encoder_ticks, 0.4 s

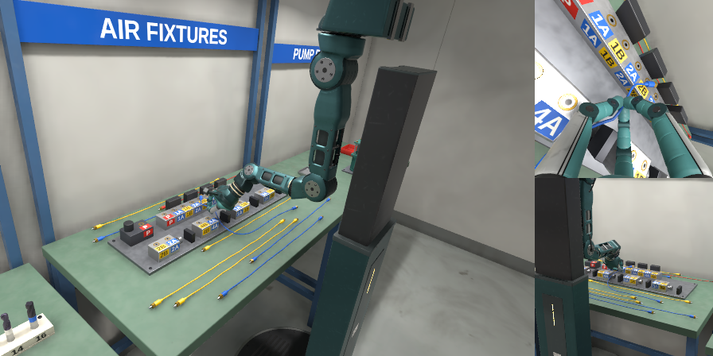R joints 1 -10 96 36 -64 39, 465 46 69, 74 -6 -67, 26 -89 37, 0, tips 0 -9 154, 6 3 153, -8 5 154. Torso joints 832. Base. Camera -325 875 730, 50 -76 -41, -80 -59 12
2055,1933,3140,2461,1324,2496,0,0,-9,154,6,3,153,-8,5,154,832,0,0,2048

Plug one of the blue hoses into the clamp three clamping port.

2060,1924,3150,2462,1322,2493,0,0,2,149,-4,-2,147,4,-2,147,832,0,0,2048
